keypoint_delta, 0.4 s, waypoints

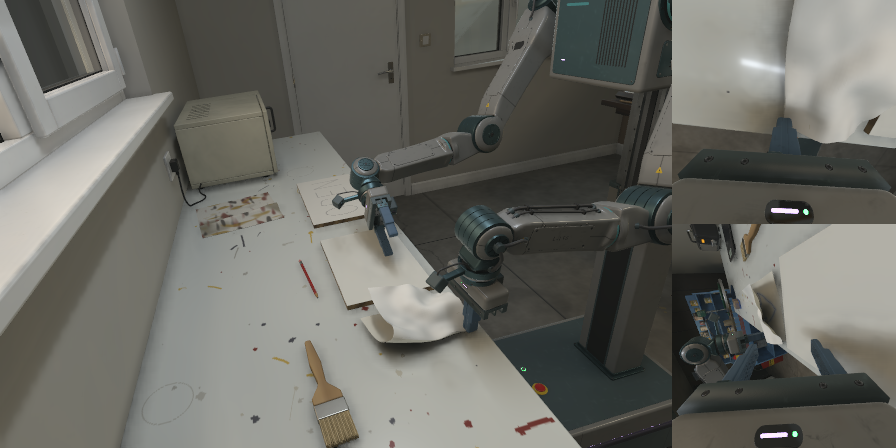R 69 487 839, 19 50 -84, -11 87 49, 76. L 190 547 608, -3 99 11, -34 -12 93, 0. Camera 565, -5 45 89, 99 11 0

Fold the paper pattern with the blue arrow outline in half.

R500499500 L497504508505502486505500486
